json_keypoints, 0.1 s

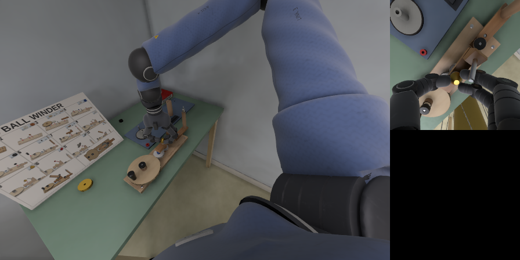R 572 -87 88, -1 1 -100, -38 -93 0, 15, tips 0 -19 158, 15 19 160, -15 17 160. Base. Camera 129 -41 577, 63 -32 -70, -45 -89 0
{"arm": {"points": [573.8, -88.0, 208.0, 578.9, -70.7, 88.1, 565.8, -103.0, 88.0], "thumb": [0.0, -19.4, 158.4], "index": [15.2, 18.8, 160.4], "middle": [-15.2, 17.2, 160.0]}, "base": [0.0, 0.0, 0.000]}

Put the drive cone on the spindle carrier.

{"arm": {"points": [573.5, -87.4, 205.9, 576.8, -77.4, 86.0, 568.8, -95.7, 85.9], "thumb": [0.0, -15.4, 156.4], "index": [15.2, 12.8, 157.4], "middle": [-15.2, 13.2, 158.0]}}
